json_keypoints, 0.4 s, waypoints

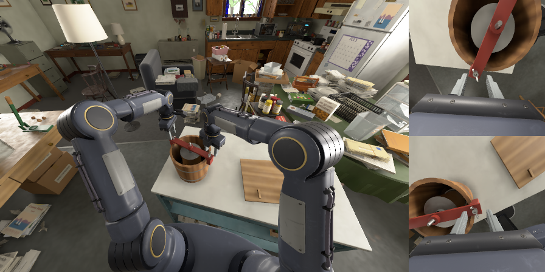R 466 85 265, 1 0 -100, -43 -90 0, 44. L 531 322 263, 0 0 -100, -100 -1 0, 44. Base. Camera 53 21 792, 68 16 -71, 23 -97 0
{"right": {"points": [464.7, 85.5, 384.8, 479.5, 114.4, 264.9, 452.0, 56.4, 264.7]}, "left": {"points": [530.9, 321.8, 382.7, 499.4, 321.4, 262.6, 563.6, 322.2, 262.9]}, "base": [0.0, 0.0, 0.000]}

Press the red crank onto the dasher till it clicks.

{"right": {"points": [464.0, 14.4, 408.3, 469.8, 46.2, 288.4, 459.9, -17.1, 288.3]}, "left": {"points": [487.7, 334.5, 415.4, 456.6, 325.8, 295.5, 518.5, 342.7, 295.3]}, "base": [0.2, 0.2, 0.000]}
